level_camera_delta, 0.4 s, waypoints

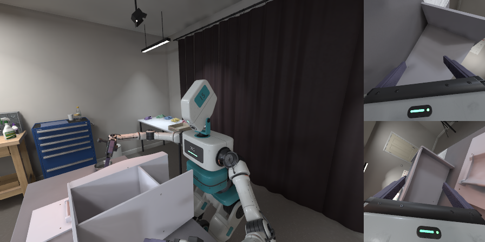R -481 436 880, 28 23 -93, -38 92 11, 128. L -84 531 399, -71 49 51, -65 -73 -21, 128. Base. Camera 703, -1 22 98, 100 3 0

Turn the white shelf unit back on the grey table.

R579589406496471465500 L456511562543518521500 B500500500
